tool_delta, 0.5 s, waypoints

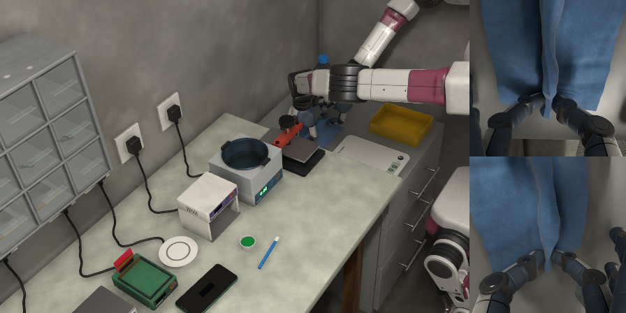R 205 1191 1560, -31 91 27, -69 -41 60, 0, tips 0 -11 145, 23 77 145, 0 6 147, -23 77 145. L 112 1196 1454, 0 100 0, 77 0 -64, 0, tips 0 9 145, 23 -89 140, 0 -7 147, -23 -89 140. Camera 1216, -6 65 76, 100 9 0

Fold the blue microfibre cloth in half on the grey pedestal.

R499548475502504489500t500511495i500500500m500484492r500500500 L500466455516505489501t500489495i500507503m500516493r500507503
